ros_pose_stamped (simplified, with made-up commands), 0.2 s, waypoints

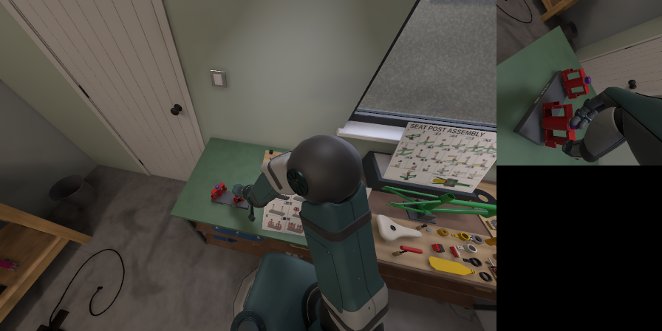R 353 381 142, 45 -7 -89, 6 100 -5, 27, tips 15 24 125, 23 64 125, 7 69 126. Base. Head 25 52. Camera 7 204 858, 56 26 -79, 42 -91 0
pose: {position: {x: 0.3527, y: 0.3812, z: 0.1416}, orientation: {x: 0.022, y: 0.972, z: -0.033, w: 0.233}}
gripper: {position: 0.0272}
thumb: {thumb_x: 0.0152, thumb_y: 0.0242, thumb_z: 0.1248}
index: {index_x: 0.0234, index_y: 0.0639, index_z: 0.1245}
middle: {middle_x: 0.0066, middle_y: 0.0690, middle_z: 0.1256}
base: {forward: 0.0000, left: 0.0000, turn_left: 0.000}
head: {pan: 0.436, tilt: 0.908}

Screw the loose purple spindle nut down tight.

pose: {position: {x: 0.3555, y: 0.3902, z: 0.1410}, orientation: {x: 0.022, y: 0.972, z: -0.031, w: 0.233}}
gripper: {position: 0.0320}
thumb: {thumb_x: 0.0150, thumb_y: 0.0242, thumb_z: 0.1247}
index: {index_x: 0.0243, index_y: 0.0740, index_z: 0.1263}
middle: {middle_x: 0.0067, middle_y: 0.0695, middle_z: 0.1248}
base: {forward: 0.0001, left: 0.0000, turn_left: 0.000}
